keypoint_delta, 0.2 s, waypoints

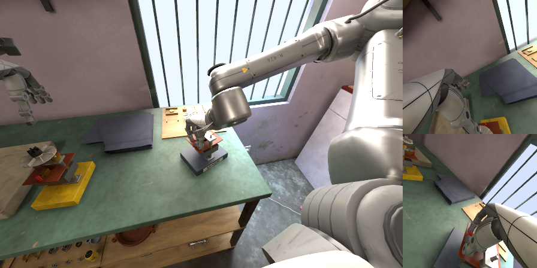R -23 384 395, -9 100 3, -58 -8 81, 0, tips 18 40 123, 19 65 124, 7 48 68, -11 47 61. L -445 221 365, 0 100 0, 46 0 -89, 104, tips 9 10 133, 25 -112 135, 6 -113 135, -11 -113 131. Base. Head -27 41. Camera 496, 0 65 76, 100 0 0

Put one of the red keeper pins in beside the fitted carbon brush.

R500487500504501493494499506t499493499i499505499m500499505r500499504 L500500500500500500500500500
